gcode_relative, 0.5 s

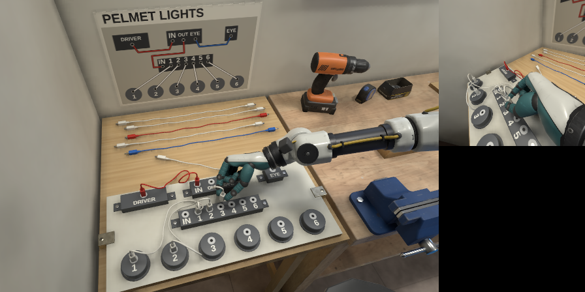R 376 -287 92, 11 76 -64, 99 -11 4, 1, tips 14 35 124, 16 58 126, 6 44 66, -10 42 58, -22 41 53. Base. Camera 248 58 677, 27 -61 -74, -90 -44 4

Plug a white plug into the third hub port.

G91 G1 X2.4 Y2.3 Z-0.6 A0.0 B0.0 C0.0 S0.6
